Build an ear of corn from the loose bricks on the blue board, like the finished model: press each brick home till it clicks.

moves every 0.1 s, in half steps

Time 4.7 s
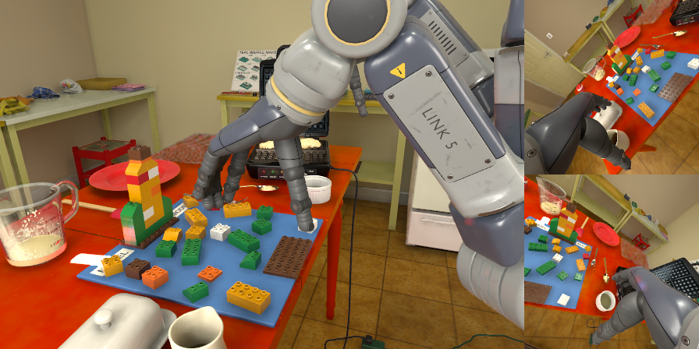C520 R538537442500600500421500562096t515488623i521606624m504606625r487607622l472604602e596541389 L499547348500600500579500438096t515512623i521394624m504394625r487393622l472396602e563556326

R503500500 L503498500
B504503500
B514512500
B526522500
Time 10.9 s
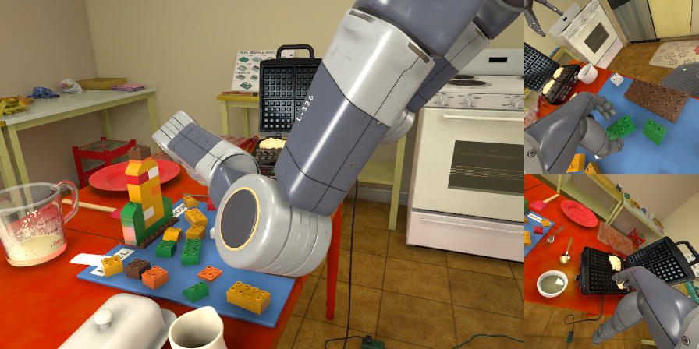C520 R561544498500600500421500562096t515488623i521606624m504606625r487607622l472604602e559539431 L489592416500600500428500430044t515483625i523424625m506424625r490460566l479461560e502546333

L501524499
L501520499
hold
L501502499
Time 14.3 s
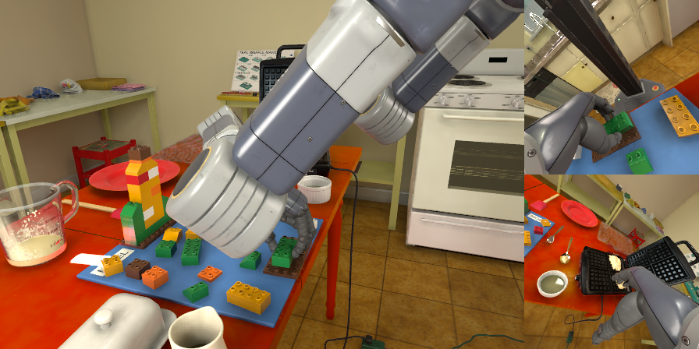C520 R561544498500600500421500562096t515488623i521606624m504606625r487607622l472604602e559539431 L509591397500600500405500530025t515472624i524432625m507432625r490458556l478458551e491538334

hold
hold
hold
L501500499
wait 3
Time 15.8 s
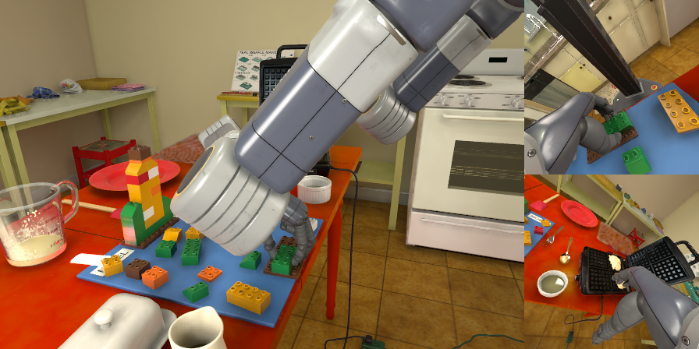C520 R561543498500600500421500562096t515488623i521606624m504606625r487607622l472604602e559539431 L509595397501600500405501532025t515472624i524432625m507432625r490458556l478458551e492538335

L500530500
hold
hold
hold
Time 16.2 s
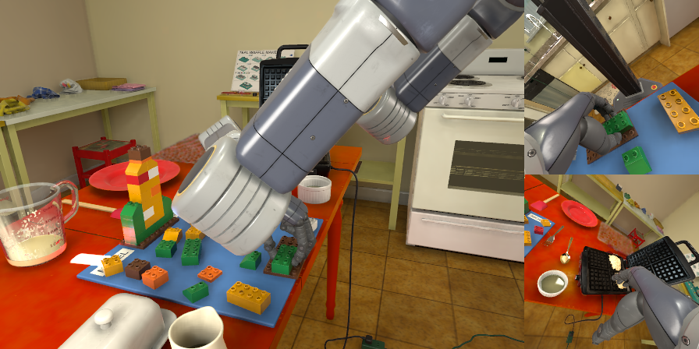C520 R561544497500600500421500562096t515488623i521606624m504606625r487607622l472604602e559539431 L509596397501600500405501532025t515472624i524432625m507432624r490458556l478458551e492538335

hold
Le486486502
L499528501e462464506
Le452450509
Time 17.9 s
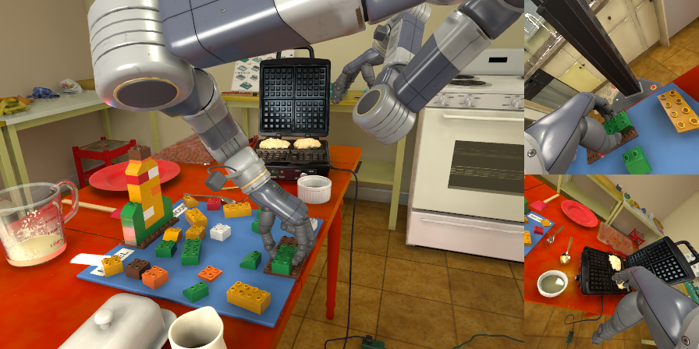C520 R561544498500600500421500562096t515488623i521606624m504606625r487607622l472604602e559539431 L509595397500600500405500532026t515473624i524432625m506432624r490457556l478458551e471504347

L500498500t500502500i501499500m501499500r500501500
L500496500t500502500i500498500m500498500
L501494499t500503500i500497500m500497500
L503490497t500509500i500492500m500492500r500501502l500501502
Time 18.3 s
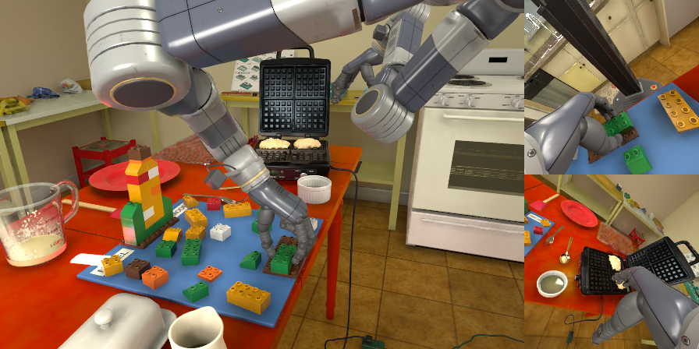C520 R561543498500600500421500562096t515488623i521606624m504606625r487607622l472604602e559539431 L508594397500600500405500532034t515477624i525428625m507428625r490458556l478458551e470504346

L499478499t500508500i500493500m500494500r500501503l500501503
L487468501500498500500t500505500i499497500m499497500r500501507l501503504e493476495
L456468508500494500500t500501500l501501505e493476495
L419474515500488500500e496486493
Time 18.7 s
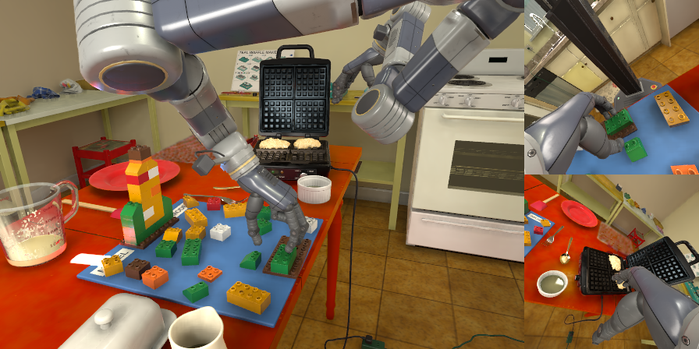C520 R561544498500600500421500562096t515488623i521606624m504606625r487607622l472604602e559539431 L504589398500600500405500530045t515483624i524423625m506424625r490460562l479461555e469500345

L397486519500480500500r500500502l500500503e499498496
L389496518500472500500r500500502e500500503
L392500518500470500500r500500502l500500502
L400500519501472501500
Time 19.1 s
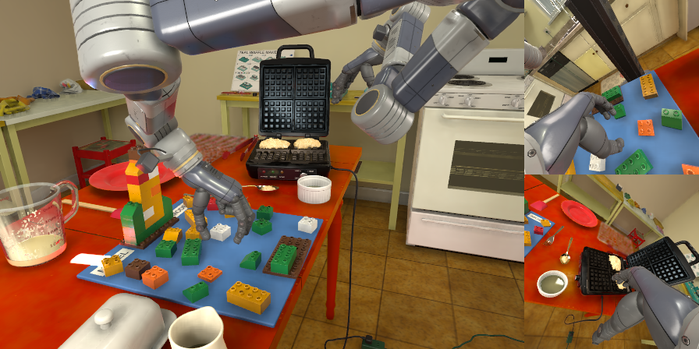C520 R561544498500600500421500562096t515488623i521606624m504606625r487607622l472604602e559539431 L477587403501600500400501509045t515483624i524424625m506424625r490460565l478461559e469500345

L419504515501476501500r500500501
L434508512500480503500
L456514508499486501500
L474518505500492500500
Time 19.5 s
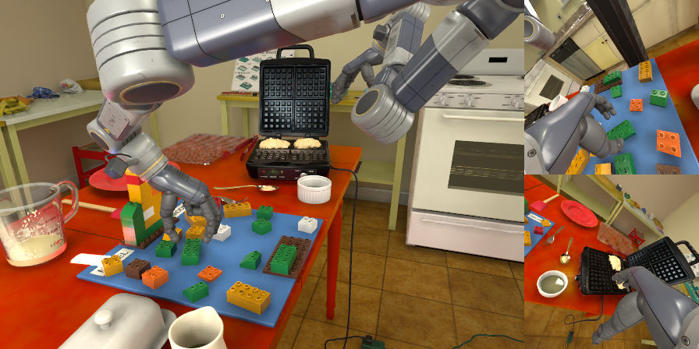C520 R561544498500600500421500562096t515488623i521606624m504606625r487607622l472604602e559539431 L464590405501600500400500496045t515483624i524424625m506424625r490460566l478461559e471503349

L491516503501496501500e507506513
L500508500
hold
L501498499500498500500
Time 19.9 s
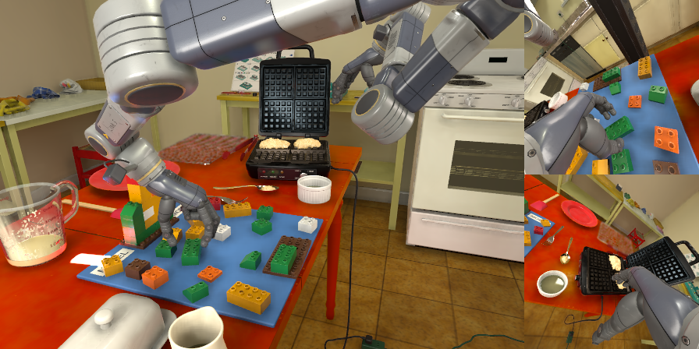C520 R561544498500600500421500562096t515488623i521606624m504606625r487607622l472604602e559539431 L464591405500600500400500494045t515483624i524424625m506424625r490460566l478461559e471504351

L501498499
hold
hold
L504512499
L504524499
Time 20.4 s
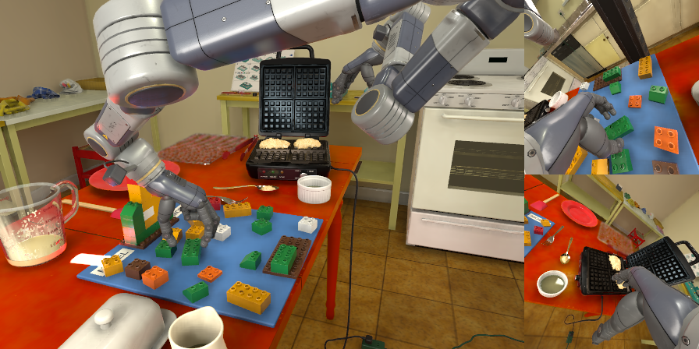C520 R561544498500600500421500562096t515488623i521606624m504606625r487607622l472604602e559539431 L463592405500600500400500494045t515483624i524424625m506424625r490460566l478461559e472505351

L504524499
L504518499
L503510497
hold
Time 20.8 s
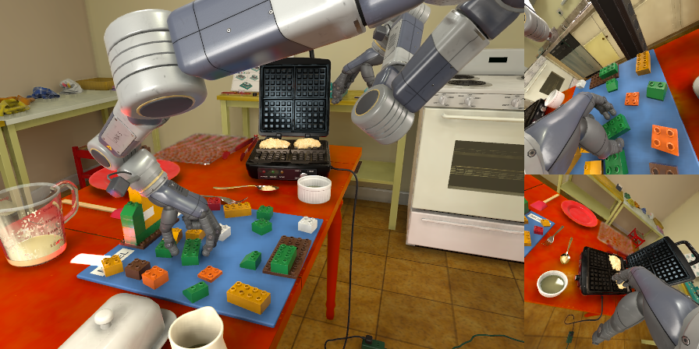C520 R561544498500600500421500562096t515488623i521606624m504606625r487607622l472604602e559539431 L464597405500600500400500494045t515483624i524424625m506424625r490460566l478461559e473508352

L501498499
hold
Lt500496500i500503500m500503500
Lt500495500i500504500m500504500
Li500504500m500504500
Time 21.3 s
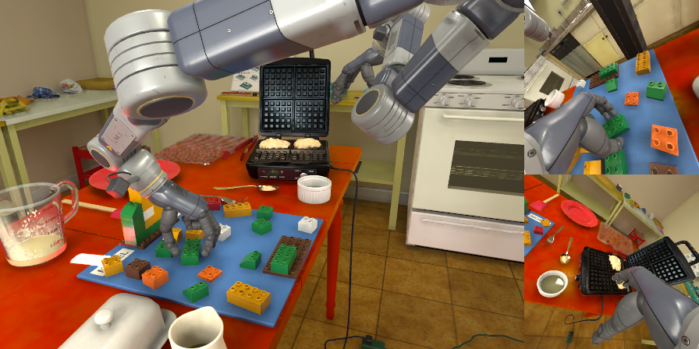C520 R561544498500600500421500562096t515488623i521606624m504606625r487607622l472604602e559539431 L464597405500600500400500494039t515480624i524426625m506426625r490460566l478461559e473508352

Lt500496500i500504500m500504500
Lt500496500m500504500
Li500504500m500504500
Lt500496500m500504500
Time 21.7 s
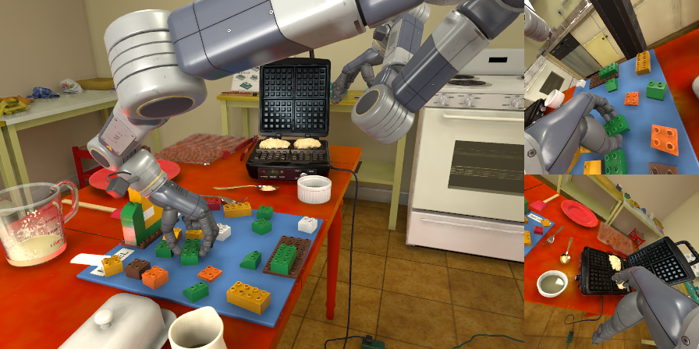C520 R561544498500600500421500562096t515488623i521606624m504606625r487607622l472604602e559539431 L464597405500600500400500494031t515476624i524431625m506431625r490460566l478461559e473508352

Lt500501500i500503500m500501500
Lt500493499m500502500
Lt502476493i499510498m500510497r500500498l501500498
Lt504461484i498517494m499517492r500500497
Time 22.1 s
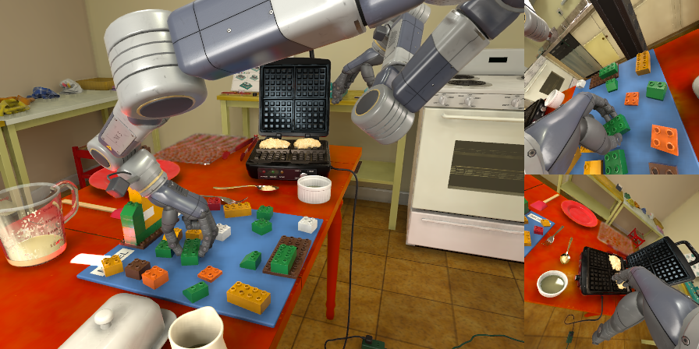C520 R561544498500600500421500562096t515488623i521606624m504606625r487607622l472604602e559539431 L464597405500600500400500494027t515474624i524432625m506432625r490460566l479461559e473508352

Lt505459481i497521493m499520491r500500497l501500497
L503496500t505459481i497522492m499522490r500500497
L503482500r500500497l501500498
L507466499499502501500r500500497l500500498
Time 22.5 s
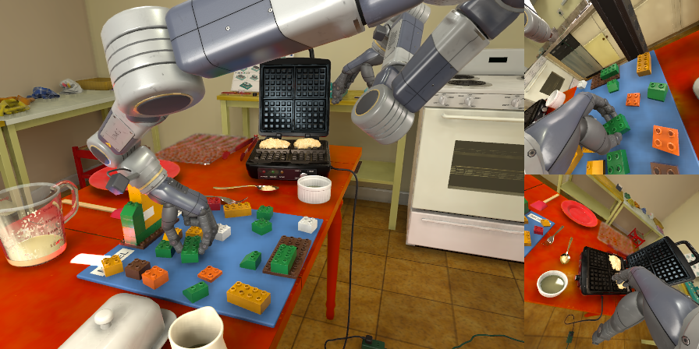C520 R561544498500600500421500562096t515488623i521606624m504606625r487607622l472604602e559539431 L464594405500600500400500494025t516473624i524433625m507433625r490460561l479460555e472507352

L530450503499504501500t505459480r500500497l500500498e484464480
L556446505500508500500e484458474
L585464509500514500500r500499497l500499498e491474484
L604488512500520500500e499492501
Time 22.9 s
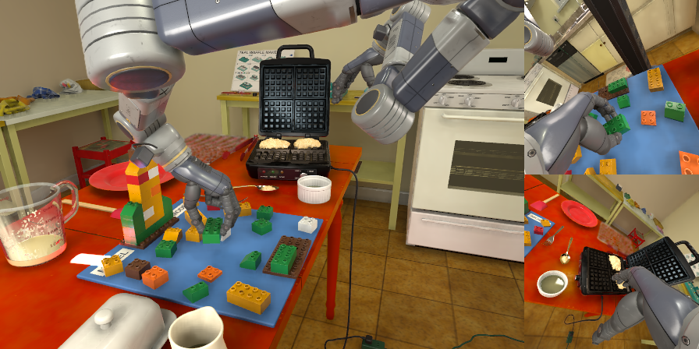C520 R561544497500600500421500562096t515488623i521606624m504606625r487607622l472604602e559539431 L478586407499600500400499502025t516473624i524433625m507432625r490459558l479460553e469500347

L613502513500524500500e502500517
L610504513500524500500r500499499l500499498e505502528
L604502512500524497500e507504534
L597502511500522497500e510506537
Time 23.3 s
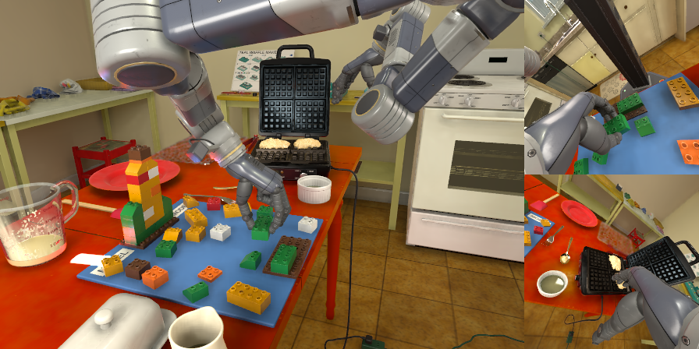C520 R561544498500600500421500562096t515488623i521606624m504606625r487607622l472604602e559539431 L501587410500600500402500520025t516473624i524433625m507432625r490458557l478459551e470500352

L582508509500520500500r499499499e511508536
L563514507500516500500e513512534
L539520504500512500500
L521522502501508499500
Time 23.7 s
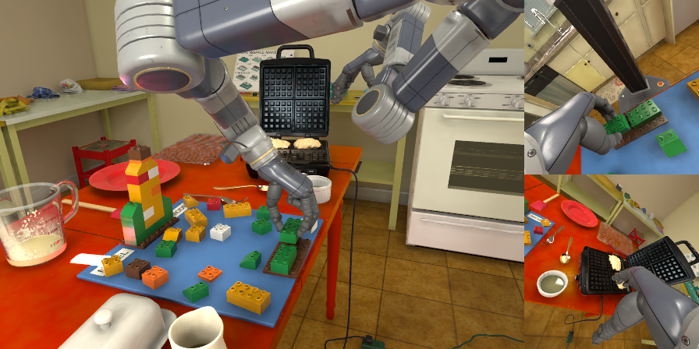C520 R561544498500600500421500562096t515488623i521606624m504606625r487607622l472604602e559539431 L513590412499600500405500531025t516473624i524433625m507432625r490458556l478459551e473502359

L507516499
L503506497
L500502497500500500500
hold
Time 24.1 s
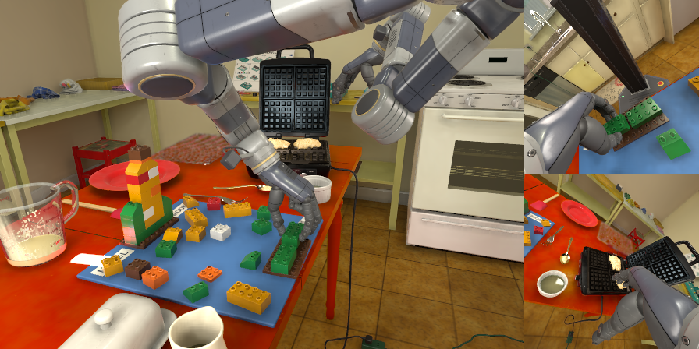C520 R561544498500600500421500562096t515488623i521606624m504606625r487607622l472604602e559539431 L513592412500600500405500532025t516473624i524433625m507432625r490458556l478459551e473504359

hold
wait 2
L500502494
L499506490
L499510490
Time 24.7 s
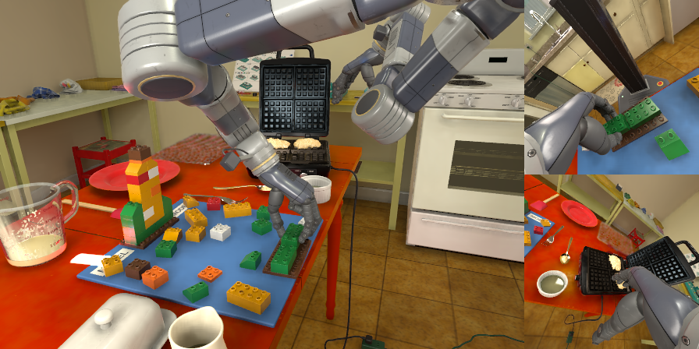C520 R561544498500600500421500562096t515488623i521606624m504606625r487607622l472604602e559539431 L513593411500600500405500532025t516473624i524433625m507432625r490458556l478459551e473504359

L500512494
L500514500
L501518501
L500526500
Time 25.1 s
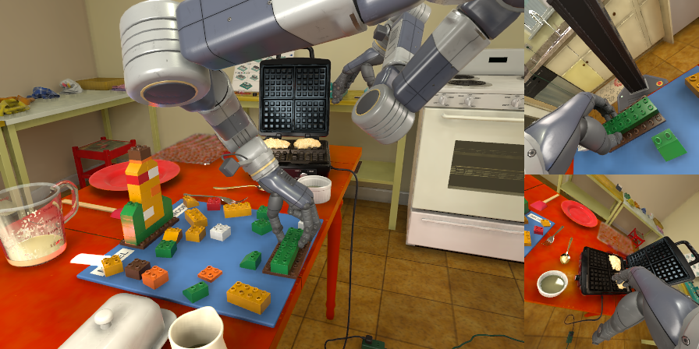C520 R561544498500600500421500562096t515488623i521606624m504606625r487607622l472604602e559539431 L513595410500600500405500532025t516473624i524433625m507433625r490458556l478459551e474506359

L500530500e508512512
L500528500e507510510
hold
hold
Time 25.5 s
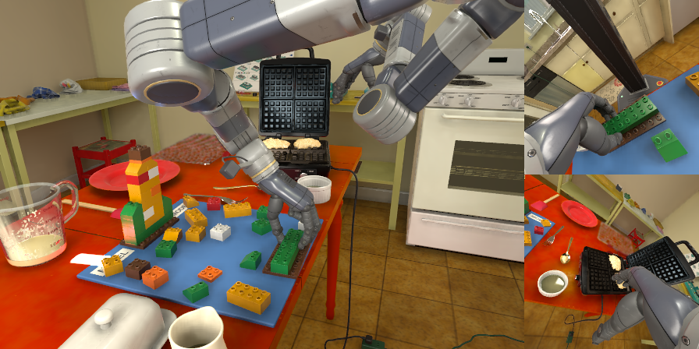C520 R561544497500600500421500562096t515488623i521606624m504606625r487607622l472604602e559539431 L513596410500600500405500532025t516473624i524433624m507433624r490458556l478459551e474506360

Li497520493m498520492r500499500
hold
Le512538492
Le518562478
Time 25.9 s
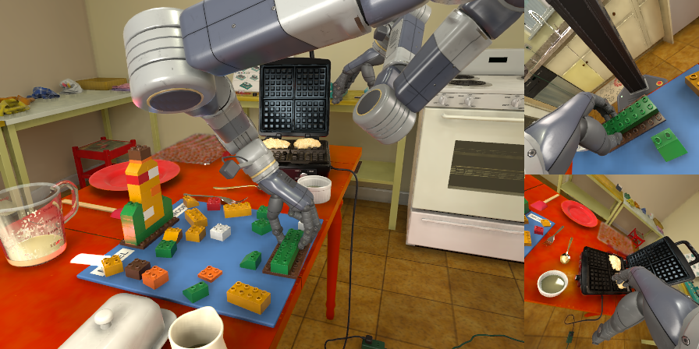C520 R561544497500600500421500562096t515488623i521606624m504606625r487607622l472604602e559539431 L513596410500600500405500532025t516473624i524433625m507433624r490457556l478459551e474508359

Le524570475
Le529570476
Le533570477
Le538568482
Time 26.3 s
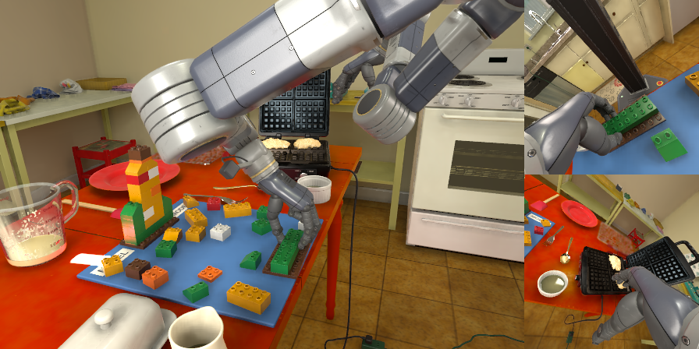C520 R561544497500600500421500562096t515488623i521606624m504606625r487607622l472604602e559539431 L513596410501600500405501532025t516473624i524433625m507433624r490457556l478459551e479520352

Le542564486
Le544562489
L500528500e547560492
L500522500t502475492i498512497m499512496e541546495
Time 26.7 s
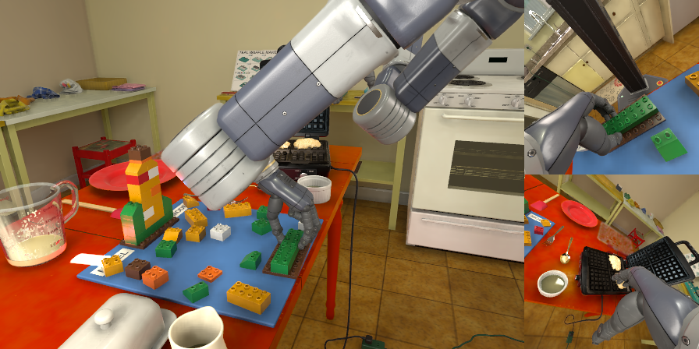C520 R561544497500600500421500562096t515488623i521606624m504606625r487607622l472604602e559539431 L513596411501600500405501532025t516473624i524433625m507433624r490457556l478459551e487532349

L501508499t500498500i500501500m500502500e521522497
L501500499t500501500i500499500m500499500e506506497
L501498499t500502500i500498500m500498500e501502499
L500496497t500503500i500497500m500497500
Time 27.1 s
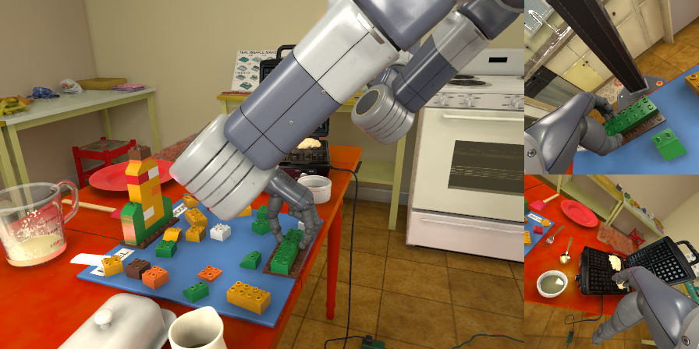C520 R561544498500600500421500562096t515488623i521606624m504606625r487607622l472604602e559539431 L513595411500600500405500532030t516475624i524431625m507431624r490457556l478459551e489535348

L501494499t500508500i500493500m500493500r500501502l500501501
L501488499t500508500i500492500m500492500r500503503l500501503
L501484499t499505500i499496500m499496500r500503504l501502506
L496476504500498500500t499501500r500501506
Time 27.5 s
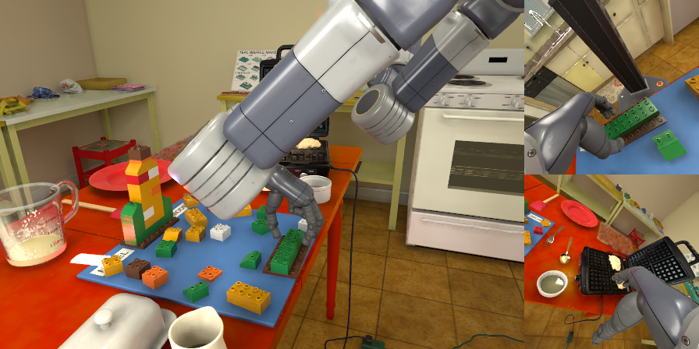C520 R561544498500600500421500562096t515488623i521606624m504606625r487607622l472604602e559539431 L513592411500600500405500532045t516483624i524423625m507423624r490460560l478461555e489534348

L490468515500492500500l500500502
L482468528500480500500m500500501r500500502l500500502
L475482537500462500500m500500501r500500502
L470494544500444500500r500500502
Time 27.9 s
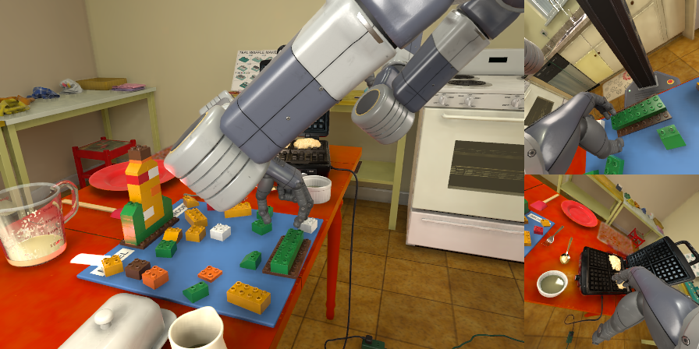C520 R561544498500600500421500562096t515488623i521606624m504606625r487607622l472604602e559539431 L509587416500600500401500516045t515483624i523424625m506423625r490460564l478461558e488533349

L469498545500434500500r500500502l501500502
L466500545501430501500
L466500545501428501500
L469500545501428501500
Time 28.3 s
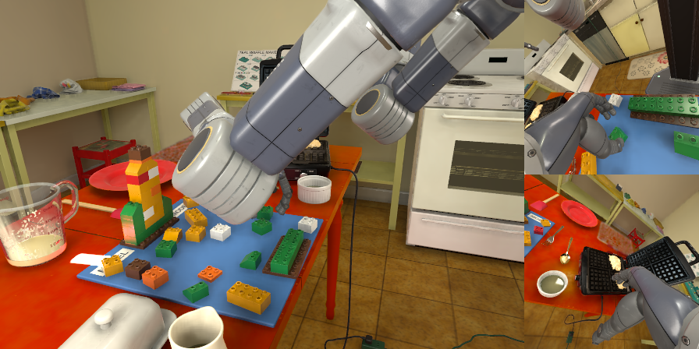C520 R561544498500600500421500562096t515488623i521606624m504606625r487607622l472604602e559539431 L501587427500600500406500465044t515483624i523424625m506424625r490460566l479461559e490536347

L469500545501428501500
L467500547501428501500
L467500547501430501500
L469500545501430501500
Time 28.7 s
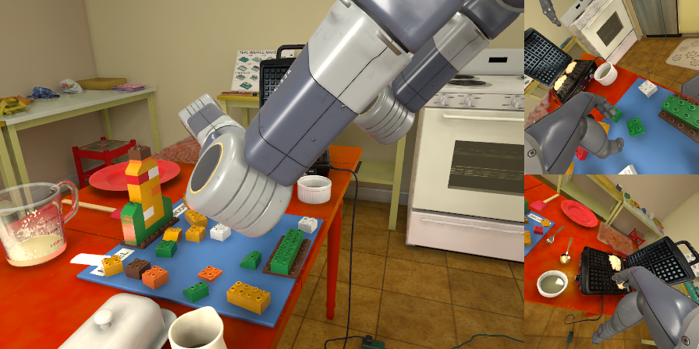C520 R561544498500600500421500562096t515488623i521606624m504606625r487607622l472604602e559539431 L493587438500600499443499418044t515483624i523424625m506424625r490460566l479461559e493539345

L469500545501428501500e510508502
L470502544501430501500
L471502543501436501500
L476504539501442501500
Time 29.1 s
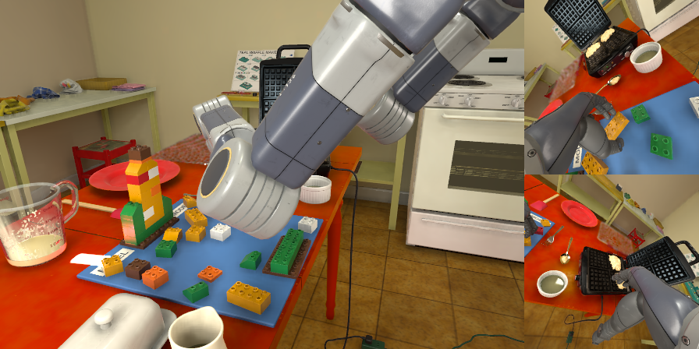C520 R561544498500600500421500562096t515488623i521606624m504606625r487607622l472604602e559539431 L485588448500600500490500400044t515483624i523424625m506424625r490460566l479461559e496541346

L482510530501450501500
L488514519501460501500
L495514510500472500500
L498510504500484500500
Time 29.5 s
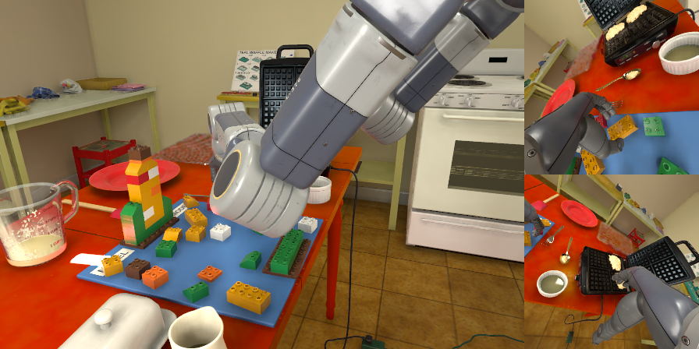C520 R561544498500600500421500562096t515488623i521606624m504606625r487607622l472604602e559539431 L483591452501600500517500401044t515483624i523424625m506424625r490460566l479461559e499542349

L500506500500492503500
L500502497500496503500
L503500497500498500500
hold
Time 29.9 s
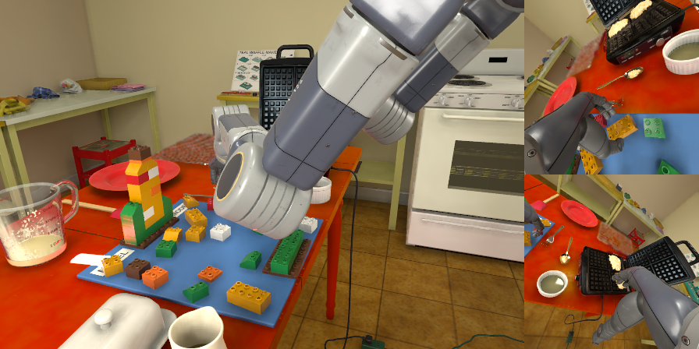C520 R561544498500600500421500562096t515488623i521606624m504606625r487607622l472604602e559539431 L483591452500600500520500402044t515483624i523424625m506424625r490460566l479461559e500543350

hold
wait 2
L501512499
L501526499
L503528500
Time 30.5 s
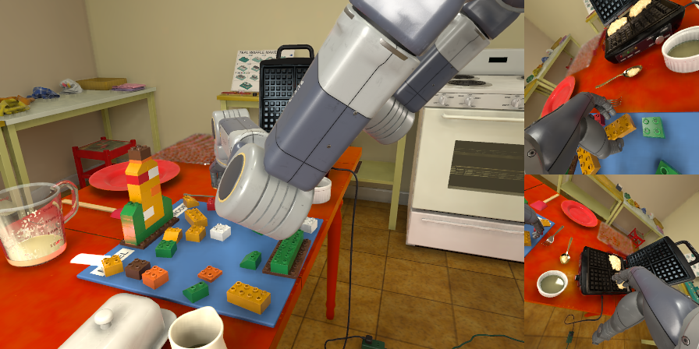C520 R561544498500600500421500562096t515488623i521606624m504606625r487607622l472604602e559539431 L483594452500600500520500402044t515483624i523424625m506424625r490460566l479461559e500543350

L501522499
hold
L503502497
hold
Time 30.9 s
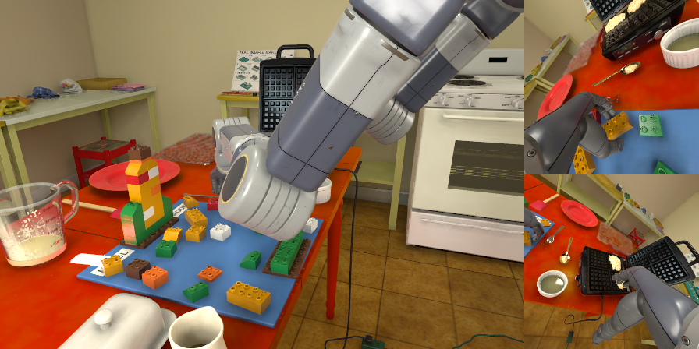C520 R561544498500600500421500562096t515488623i521606624m504606625r487607622l472604602e559539431 L483597452500600500520500402044t515483624i523424625m506424625r490460566l479461559e501544350

hold
Lt500496501i500503501m500505500
Li500504501
Lt500495500i500504500m500505500
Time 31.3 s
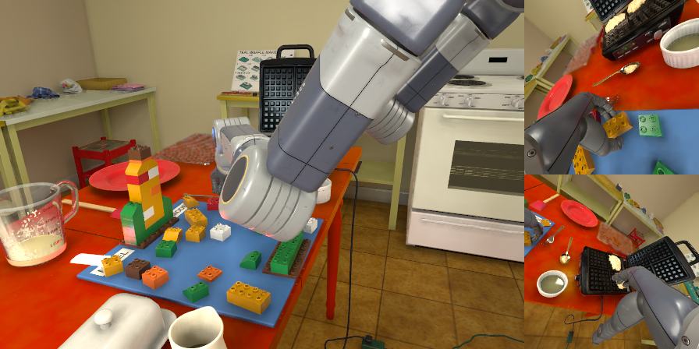C520 R561544498500600500421500562096t515488623i521606624m504606625r487607622l472604602e559539431 L483597452500600500520500402037t515479625i523427626m506428625r490460566l479461559e501544350

Lt500494500i500506500m500505500
Lt500494500i500506500m500505500
Lt500495500i500505500m500505500
Lt500498500i500502500m500501500
Lt501482495i499509498m500508497r500500499l500500499
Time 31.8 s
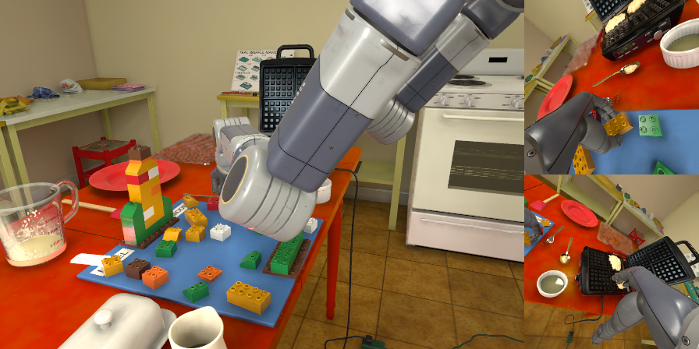C520 R561544498500600500421500562096t515488623i521606624m504606625r487607622l472604602e559539431 L483597452500600500520500402029t515476625i524432626m506432626r490460566l479461559e501544350

Lt503466487i498516495m499516493r500500497l500500497
Lt505456478i497523491m499521489
L501496499t505458479r500500497l501500497
L501482499t505458479i497524491m499523490r500500497
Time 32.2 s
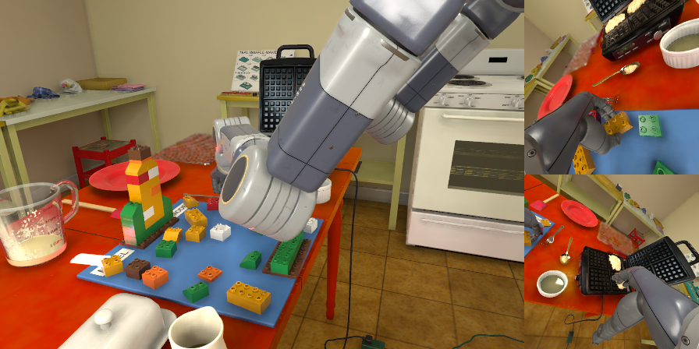C520 R561544498500600500421500562096t515488623i521606624m504606625r487607622l472604602e559539431 L483597452500600500520500402025t515473624i523433626m506433625r490460562l479461556e501544350

L503464494500498500500i498524491m499522490l501499498
L515448472500490500500r500500497l500499498e504508475
L532442443500478500500
L547460415500462500500t505457479r500499497l500500498
